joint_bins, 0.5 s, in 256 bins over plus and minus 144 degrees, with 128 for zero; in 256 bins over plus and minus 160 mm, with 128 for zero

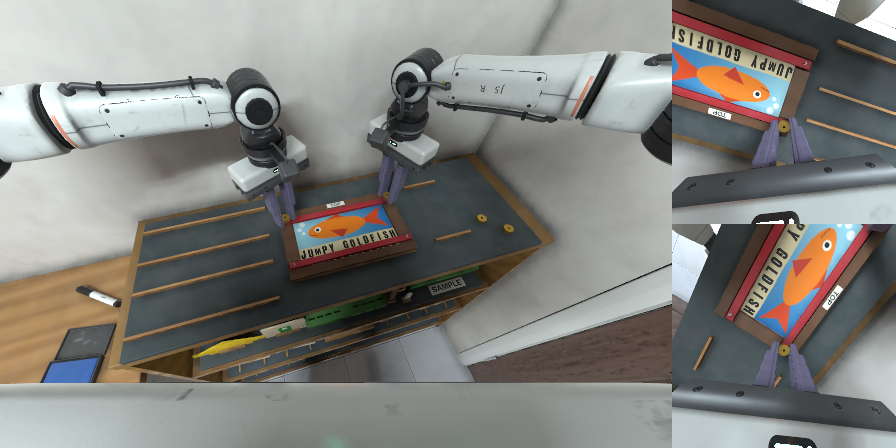R joints 95 22 -106 75 -82 78 100, 542 -121 50, 0 0 -100, 76 66 0, 19. L joints 90 29 -97 93 90 -82 -73, 476 111 50, 0 0 -100, -67 74 0, 20. Torso joints 319. Base. Head 0 54. Camera 143 0 486, 58 0 -81, 0 -100 0

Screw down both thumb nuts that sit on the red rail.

128 128 127 128 129 128 164 68 128 128 128 128 128 128 91 70 129 128 128 128 128 128
